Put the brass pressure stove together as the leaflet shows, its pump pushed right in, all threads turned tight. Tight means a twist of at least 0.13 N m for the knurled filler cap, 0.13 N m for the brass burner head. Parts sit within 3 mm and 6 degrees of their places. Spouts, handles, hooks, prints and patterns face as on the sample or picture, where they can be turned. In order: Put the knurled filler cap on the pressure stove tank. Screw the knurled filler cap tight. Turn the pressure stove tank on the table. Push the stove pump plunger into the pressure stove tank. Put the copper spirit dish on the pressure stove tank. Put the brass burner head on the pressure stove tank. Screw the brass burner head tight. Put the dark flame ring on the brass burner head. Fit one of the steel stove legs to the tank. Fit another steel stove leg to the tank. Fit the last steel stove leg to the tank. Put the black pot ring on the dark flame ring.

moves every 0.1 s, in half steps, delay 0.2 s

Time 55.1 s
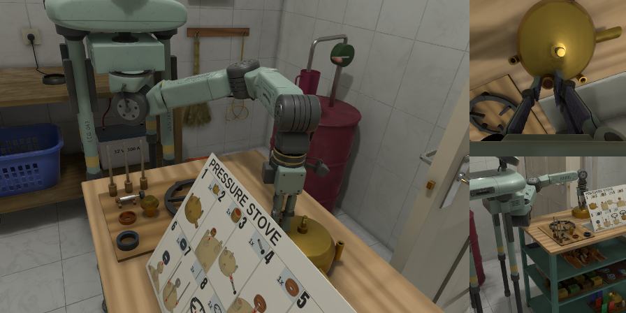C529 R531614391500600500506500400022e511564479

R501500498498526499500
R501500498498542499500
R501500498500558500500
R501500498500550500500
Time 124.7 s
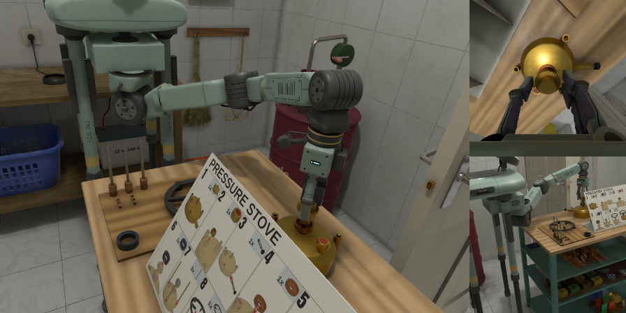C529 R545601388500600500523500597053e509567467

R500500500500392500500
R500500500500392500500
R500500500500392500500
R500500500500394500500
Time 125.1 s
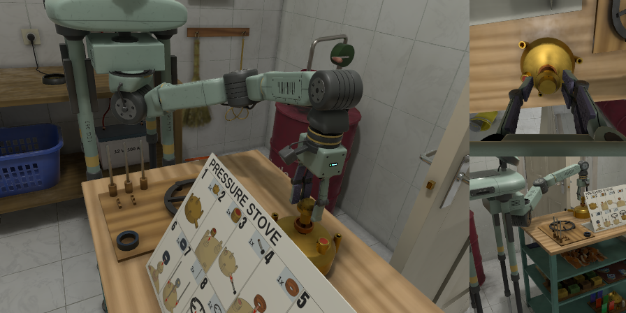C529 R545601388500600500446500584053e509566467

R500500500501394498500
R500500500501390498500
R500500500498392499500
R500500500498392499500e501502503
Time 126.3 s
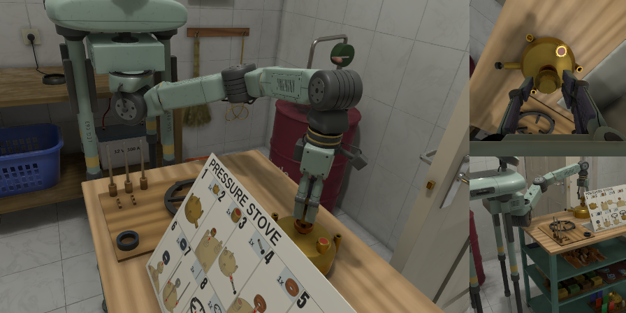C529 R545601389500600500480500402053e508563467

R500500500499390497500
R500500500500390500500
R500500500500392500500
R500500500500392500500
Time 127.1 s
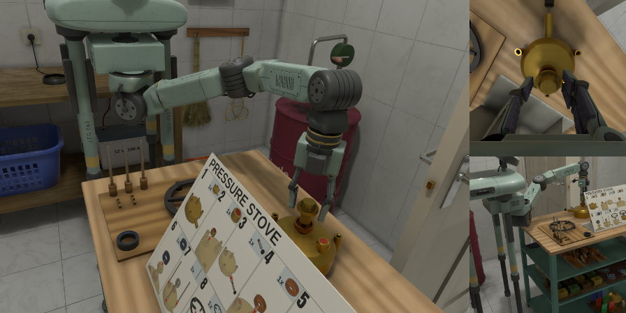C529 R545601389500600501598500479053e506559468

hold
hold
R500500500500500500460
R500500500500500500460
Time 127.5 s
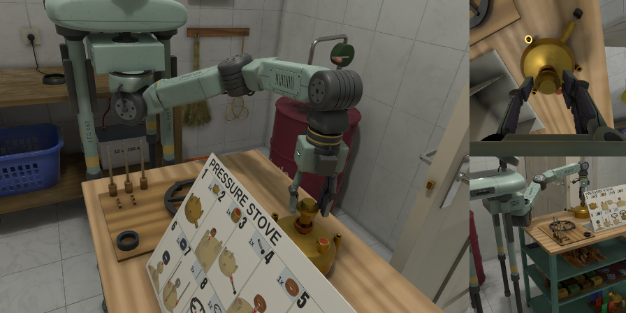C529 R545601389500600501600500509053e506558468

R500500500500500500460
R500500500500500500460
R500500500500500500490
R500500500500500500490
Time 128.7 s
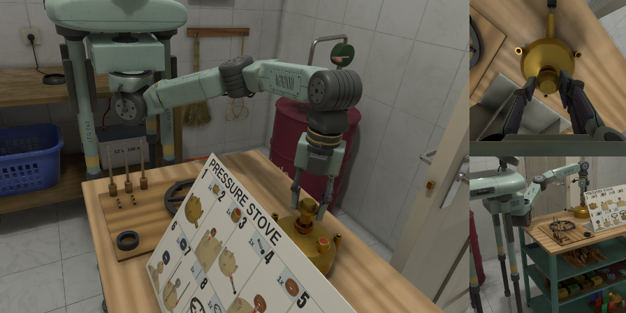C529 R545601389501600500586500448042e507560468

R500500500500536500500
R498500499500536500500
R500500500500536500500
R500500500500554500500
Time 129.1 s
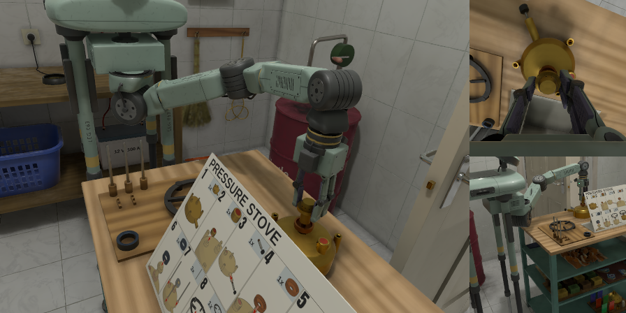C529 R545601389501600500565500424042e507561468

R500500500502582501500
R498500499502600501500
R498500499502606501500
R498500499502610501500
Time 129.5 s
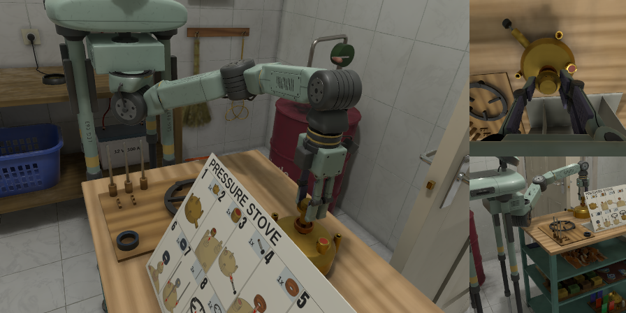C529 R545601389501600500523500403042e508562468

R500500500502608501500
R500500500502608501500
R498500499502608501500
R498500499502590501500
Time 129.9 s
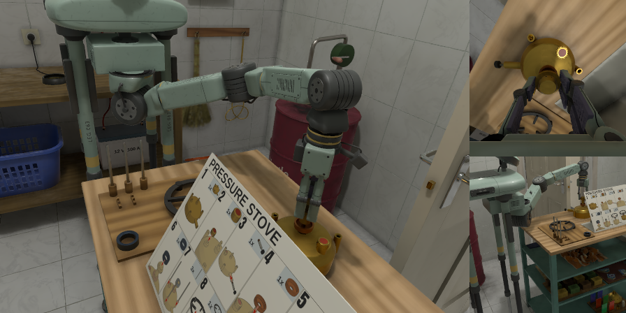C529 R545601388500600500447500416042e508564468

R498500499502562501500
R500500500500542500500
R500500500500536500500
R500500500501536498500
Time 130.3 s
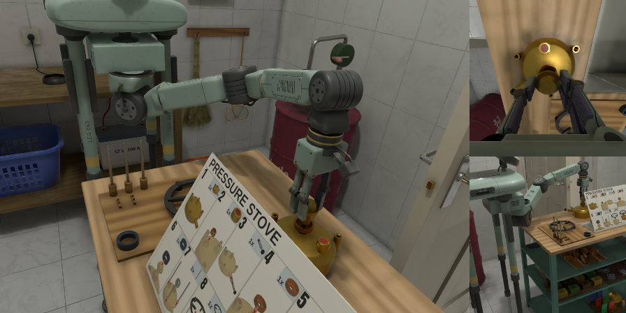C529 R545601388500600500409500457042e508564467

R498500499500536500500
R500500500500554500500
R500500500501582498500
R500500500500584500500
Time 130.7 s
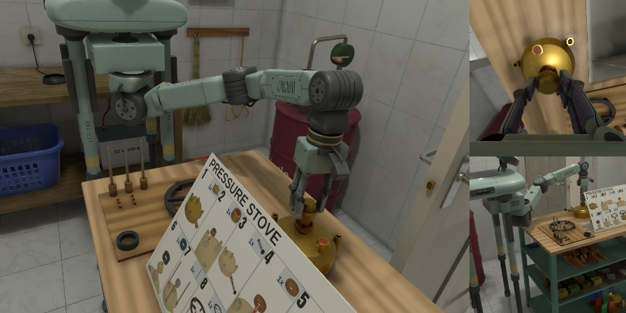C529 R545601388500600500401500484042e509565467

R500500500500560500500
R500500500500542500500
R500500500500538500500
R500500500500536500500
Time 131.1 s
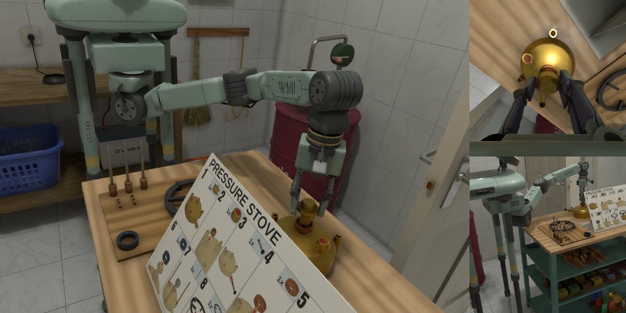C529 R545601388500600500406500535042e509566467

R500500500500534500500
R500500500500552500500
R500500500500582500500
R500500500500584500500
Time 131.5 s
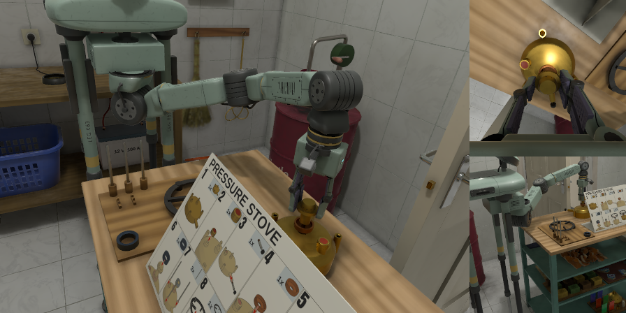C529 R545601388500600500419500559042e509566467

R500500500500560500500
R500500500500542500500
R500500500500536500500
R500500500500536500500
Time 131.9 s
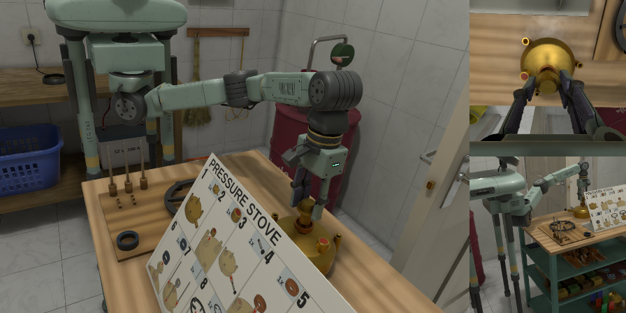C529 R545601388500600500458500591042e509567467

R500500500500536500500
R500500500500554500500
R500500500500582500500
R500500500500600500500
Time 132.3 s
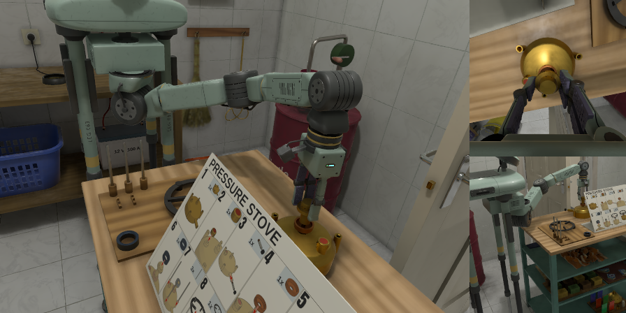C529 R545602388500600500485500599042e509567467

R500500500500608500500
R500500500500604500500
R500500500500592500500
R500500500500566500500
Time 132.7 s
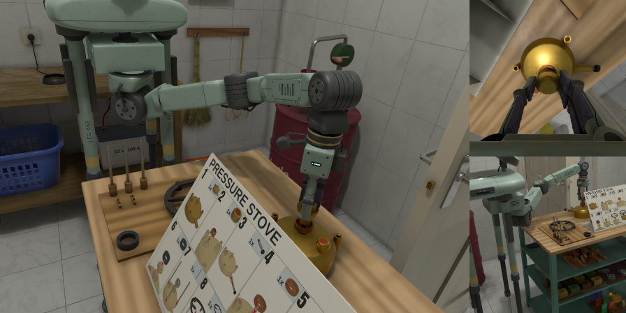C529 R545602388500600500554500584042e509568467

R500500500500532500500
hold
hold
R500500500500500500510
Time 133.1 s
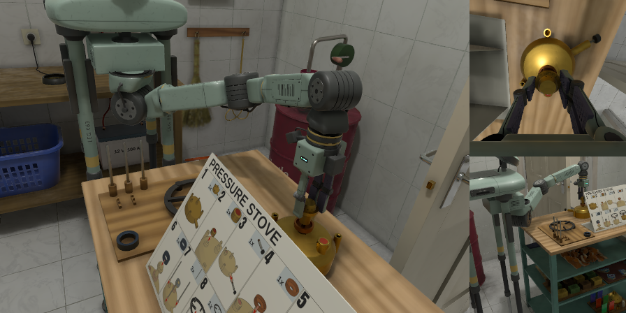C529 R545602389500600500582500557042e510568467

hold
hold
hold
R500500500500492500500
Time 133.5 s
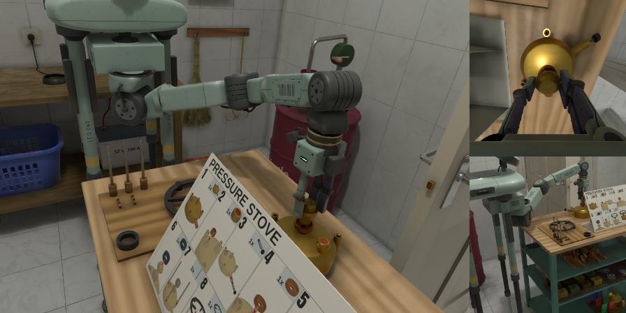C529 R545602389500600500582500557049e510568467

R500500500500460500500
R500500500500428500500
R500500500500406500500
R500500500500398500500
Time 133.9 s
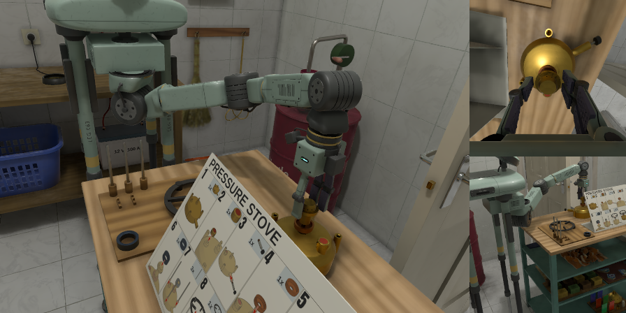C529 R545602389500600500570500571052e509568467

R500500500500392500500
R501500498500392500500
R501500498500392500500
R500500500500392500500
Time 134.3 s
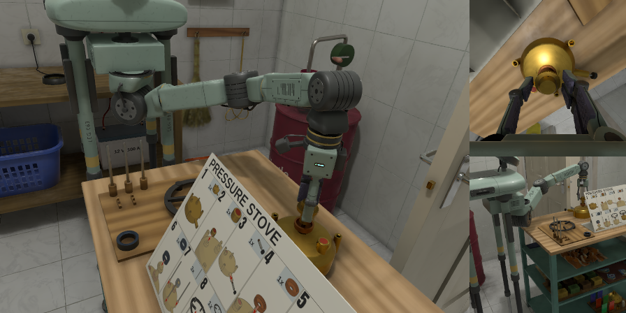C529 R545602389500600500503500600052e509567467

R499500502500392500500
R500498500500392500500
R500498500500390500500
R500500500501392498500e499498502
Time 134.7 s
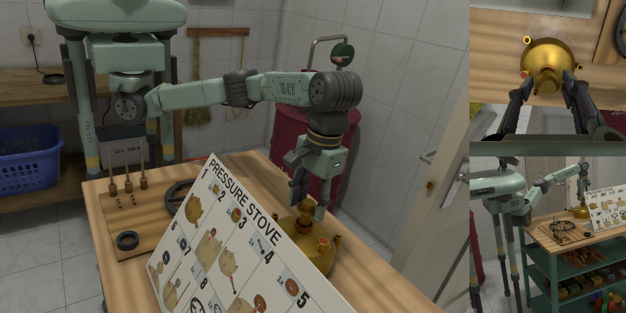C529 R545602388500600500431500573052e509566467

R500502500501394498500
R500502500498394499500
R500500500498390499500
R500498500500390500500
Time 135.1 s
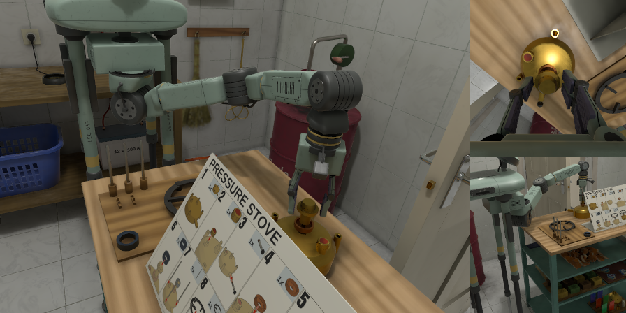C529 R545602388500600501400500503052e509565467

R500498500500392500500
R500500500500390500500
R500500500500390500500
R500500500500390500500
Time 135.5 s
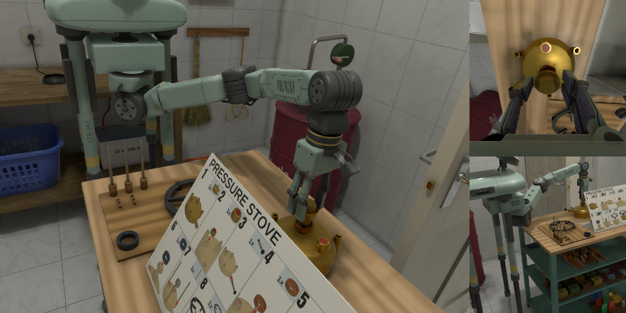C529 R545601388500600500428501431052e508564467

R500500500500394500500
R500500500498392499500
R500500500498390499500
R501500503500392500500
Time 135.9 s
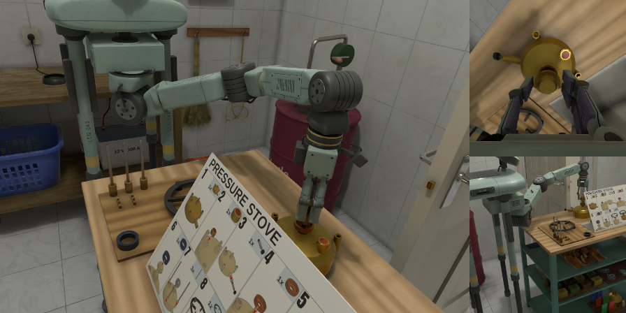C529 R545601388500600500499500400052e508562468

R500500500500394500500
R500500500500392500500
R500500500500392500500e498498499
R500500500500394500500
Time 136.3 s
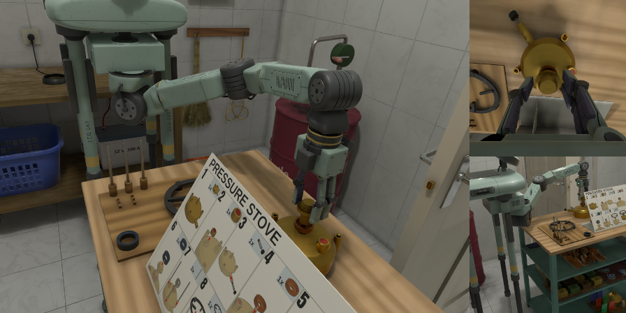C529 R545602388500600500570500429052e507560468

R500500500500402500500
R500500500500418500500
R500500500500452500500
R500500500500484500500
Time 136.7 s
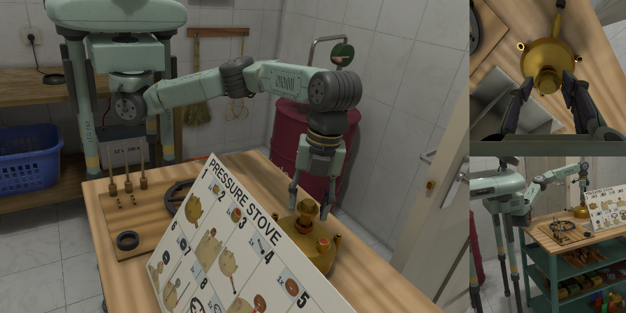C529 R545602389500600500600500495052e506559468

hold
R500500500500500500500
hold
R500500500500500500460
R500500500500500500460
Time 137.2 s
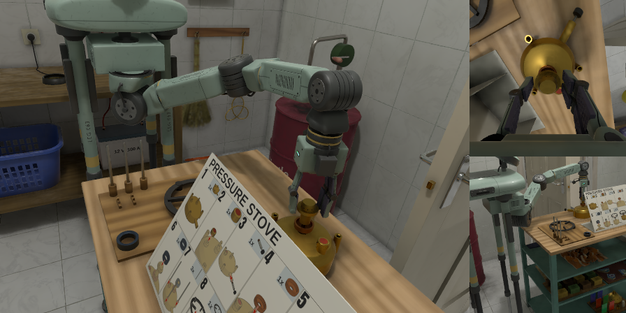C529 R545601388500600500600500509052e506559468

R500500500500500500460
R500500500500500500460
R500500500500500500490
R500500500500500500490
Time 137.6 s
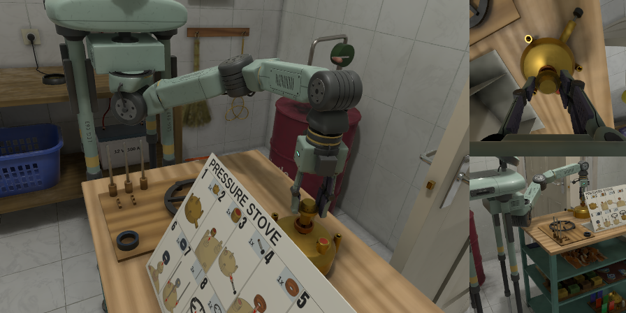C529 R545601388500600500600500509043e506559468

R500500500500508500490
R500500500500540500500
R500500500500572500500
R500500500500594500500
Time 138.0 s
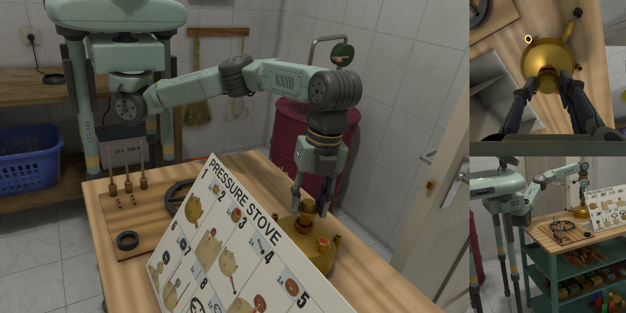C529 R545601388500600500600500504042e506559468

R500500500500604500500
R500500500500606500500
R500500500500606500500
R500500500502610501500
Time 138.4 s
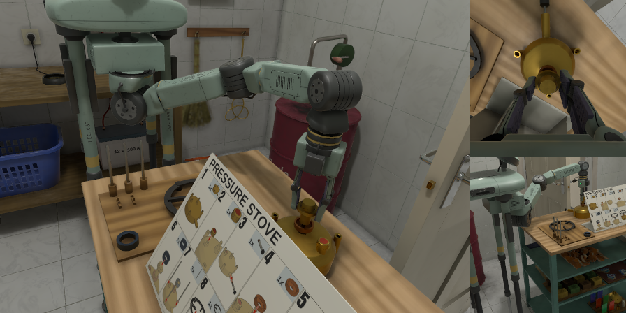C529 R545601388500600500580500439042e507561468

R500500500502610501500
R500500500502608501500
R500500500502610501500
R500500500502606501500
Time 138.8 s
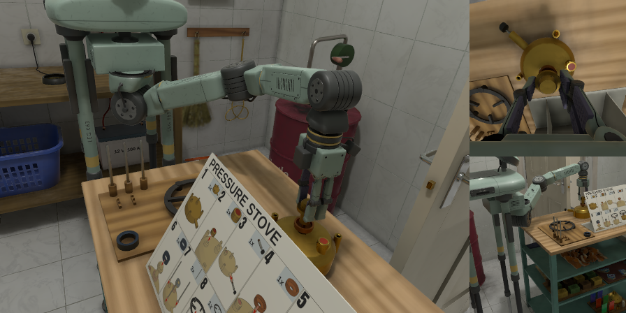C529 R545602389500600500512500401042e508563468

R500500500502602501500
R500500500502574501500
R498500499500552500500
R498500499501538498500
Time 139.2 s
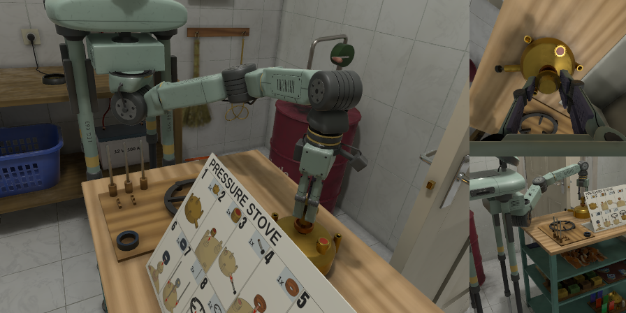C529 R545602389500600500442500419042e508564468

R500500500501536498500
R500500500500536500500
R500500500500542500500
R500500500501566498500
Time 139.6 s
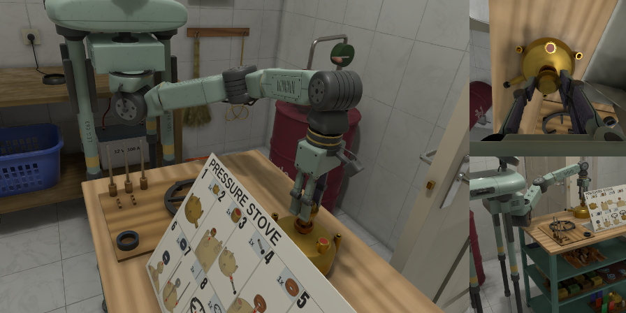C529 R545602389500600500421500439042e509564468

R498500499501594498500
R498500499501606498500
R500500500501600498500
R500500500501576498500
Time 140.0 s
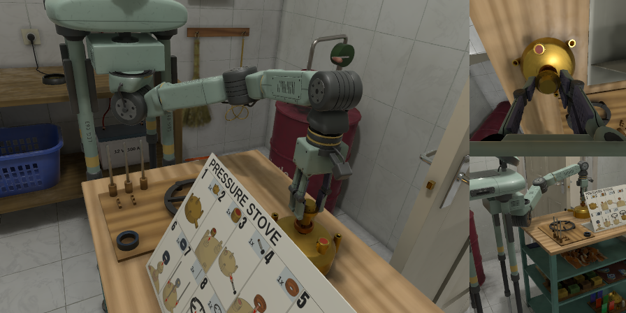C529 R545602388500600500401500489042e509565467

R500500500501550498500
R498500499501538498500
R498500499500536500500
R500500500500536500500
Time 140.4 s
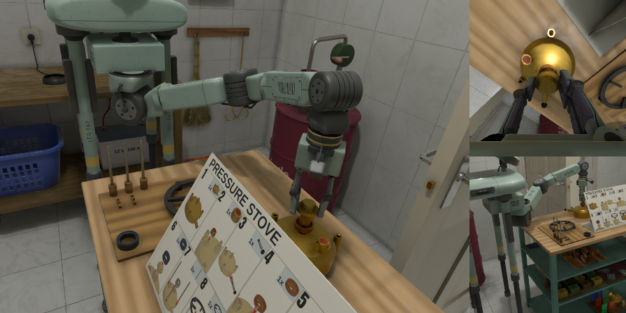C529 R545602388500600500408500538042e509566467

R500500500500542500500
R500500500500568500500
R498500499500592500500
R498500499500604500500
